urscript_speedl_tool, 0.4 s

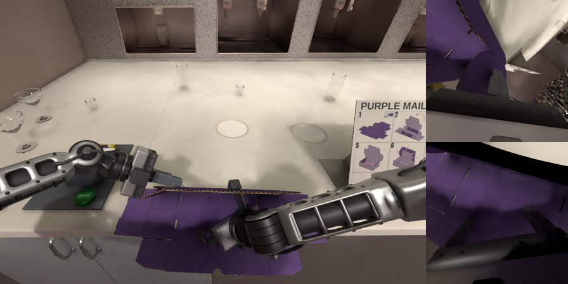R 23 492 279, -32 79 52, 84 -1 54, 110. L -94 392 335, 84 52 13, 37 -75 55, 0. Base. Head -1 38. Camera 510, 0 62 79, 100 0 0

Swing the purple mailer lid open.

speedl(in_tool([0.000, 0.000, 0.000, 0.00, 0.00, 0.00]), a=5) # right
rq_move(0) # right
speedl(in_tool([0.046, -0.056, 0.062, 0.51, 0.19, -0.40]), a=5) # left
rq_move(255) # left
set_base([0.000, 0.000, 0.000])
set_head([0.00, 0.00])
